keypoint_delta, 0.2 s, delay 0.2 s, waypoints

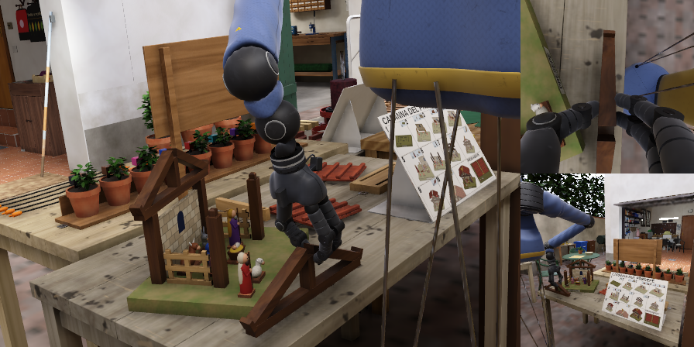R 62 438 1036, 19 97 18, 74 -2 -67, 17, tips 0 -21 176, 15 19 178, -15 19 178. Base. Camera 554, -2 26 96, 100 9 0

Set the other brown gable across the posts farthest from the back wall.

R498493504511501488490501507t500530485i500477490m500475489 B500500500
